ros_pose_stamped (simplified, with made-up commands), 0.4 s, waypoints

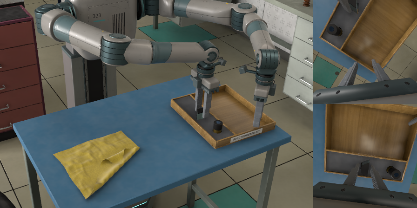R 588 178 905, 0 0 -100, 100 -4 0, 42. L 745 327 912, 0 0 -100, -65 76 0, 55. Base. Camera 1785 -760 1893, -72 44 -54, 51 86 2
right_pose: {position: {x: 0.5879, y: 0.1783, z: 0.9049}, orientation: {x: 0.720, y: 0.694, z: 0.001, w: 0.002}}
right_gripper: {position: 0.0424}
left_pose: {position: {x: 0.7451, y: 0.3274, z: 0.9117}, orientation: {x: 0.347, y: -0.938, z: 0.000, w: 0.001}}
left_gripper: {position: 0.0546}
base: {forward: 0.0000, left: 0.0000, turn_left: 0.000}

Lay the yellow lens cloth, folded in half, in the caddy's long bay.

right_pose: {position: {x: 0.5873, y: 0.1754, z: 0.9190}, orientation: {x: 0.720, y: 0.694, z: 0.002, w: 0.002}}
left_pose: {position: {x: 0.7444, y: 0.3261, z: 0.9125}, orientation: {x: 0.349, y: -0.937, z: 0.000, w: 0.000}}
base: {forward: -0.0002, left: 0.0001, turn_left: 0.000}
